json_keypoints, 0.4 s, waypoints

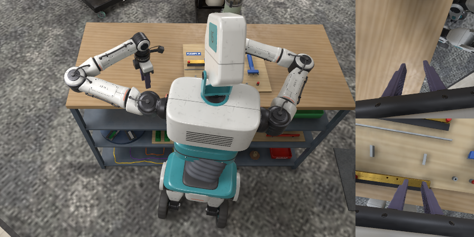R 408 -61 80, 1 1 -100, 18 -98 -1, 34. L 305 325 109, -1 0 -100, -83 -55 1, 45. Base. Camera -572 52 1206, 53 7 -84, 15 -99 2
{"right": {"points": [406.9, -61.7, 199.9, 403.2, -34.1, 80.1, 412.8, -87.6, 79.8]}, "left": {"points": [305.4, 325.1, 229.1, 277.3, 306.5, 109.4, 331.8, 342.5, 108.9]}, "base": [0.0, 0.0, 0.000]}

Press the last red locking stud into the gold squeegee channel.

{"right": {"points": [451.8, -214.4, 198.0, 447.5, -187.5, 78.0, 457.1, -241.1, 78.0]}, "left": {"points": [305.4, 324.8, 229.2, 277.3, 306.4, 109.4, 331.8, 342.5, 109.0]}}
